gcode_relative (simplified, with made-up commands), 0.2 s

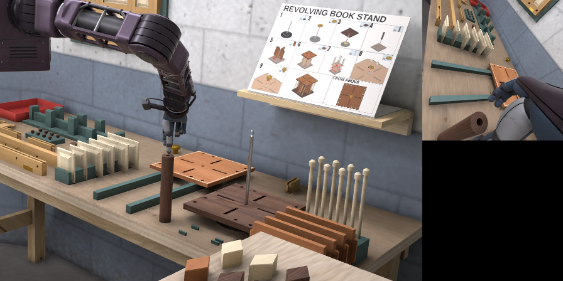R 404 -165 218, 0 0 -100, 40 92 0, 54, tips 13 6 105, 20 72 105, 5 73 105, -9 33 56, -17 33 50. Base. Camera -316 -1619 696, 49 83 -27, 87 -49 6

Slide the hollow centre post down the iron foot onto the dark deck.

G91 G1 X0.3 Y0.1 Z-3.2 A0.0 B0.0 C0.0 S54.2
